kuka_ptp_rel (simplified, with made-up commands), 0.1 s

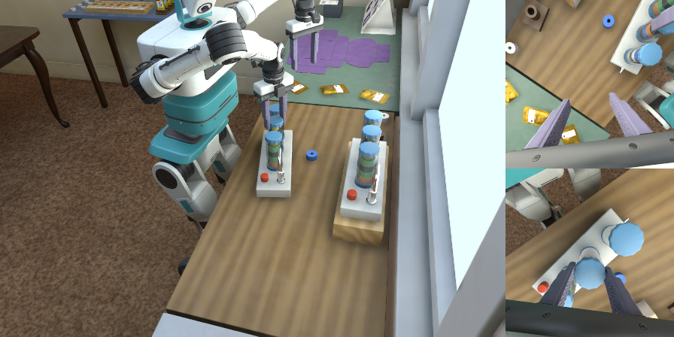R joints 122 2 -114 111 -64 60 126, 311 32 169, -1 0 -100, 52 85 0, 54. L joints 121 71 -99 129 -69 100 -156, 320 286 273, 0 0 -100, -57 -82 0, 74. Torso joints 349. Base. Camera 795 -985 946, -38 65 -66, 89 45 -7

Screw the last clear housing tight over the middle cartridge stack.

R: PTP_REL {A1 1.33, A2 -0.52, A3 -1.14, A4 0.07, A5 1.51, A6 -1.52, A7 9.15}
R: GRIP(44.4)
L: PTP_REL {A1 0.00, A2 -0.05, A3 0.00, A4 -0.05, A5 0.02, A6 0.01, A7 0.00}
